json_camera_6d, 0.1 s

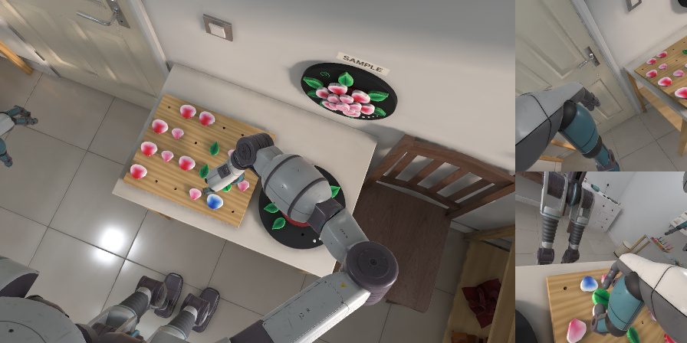R -107 44 1353, -1 21 98, -93 37 -8, 21, tips 24 29 134, 25 85 136, 9 56 79. L -706 -92 1227, 0 22 98, -36 91 -21, 119, tips 22 14 152, 30 -130 154, 6 -130 154. Base. Camera 1412, 0 -23 -97
{"right": {"position": [-0.107, 0.044, 1.353], "rotation": [0.375, 0.907, -0.191, -0.927, 0.366, -0.083], "gripper": 0.021, "thumb": [0.024, 0.029, 0.134], "index": [0.025, 0.085, 0.136], "middle": [0.009, 0.056, 0.079]}, "left": {"position": [-0.706, -0.092, 1.227], "rotation": [0.932, 0.355, -0.076, -0.363, 0.909, -0.206], "gripper": 0.119, "thumb": [0.022, 0.014, 0.152], "index": [0.030, -0.130, 0.154], "middle": [0.006, -0.130, 0.154]}, "base": [0.000, 0.000, 0.000]}

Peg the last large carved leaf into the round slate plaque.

{"right": {"position": [-0.037, 0.046, 1.354], "rotation": [0.591, 0.786, -0.181, -0.807, 0.577, -0.128], "gripper": 0.005, "thumb": [0.024, 0.036, 0.131], "index": [0.026, 0.078, 0.133], "middle": [0.009, 0.055, 0.079]}, "left": {"position": [-0.706, -0.092, 1.227], "rotation": [0.932, 0.355, -0.076, -0.363, 0.908, -0.207], "gripper": 0.119, "thumb": [0.022, 0.014, 0.152], "index": [0.030, -0.130, 0.154], "middle": [0.006, -0.130, 0.154]}, "base": [0.000, 0.000, 0.000]}
